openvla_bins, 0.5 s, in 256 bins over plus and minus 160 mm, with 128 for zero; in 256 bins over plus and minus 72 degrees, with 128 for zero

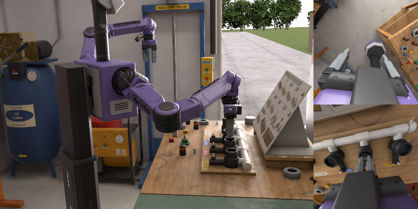R 300 114 1427, 4 97 23, -16 23 -96, 10. L -42 -269 2108, 4 97 23, 54 17 -82, 94. Base. Camera 553, -4 -97 -23

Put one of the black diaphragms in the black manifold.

129 138 130 128 128 128 0 128 128 128 128 128 128 255 128 128 128
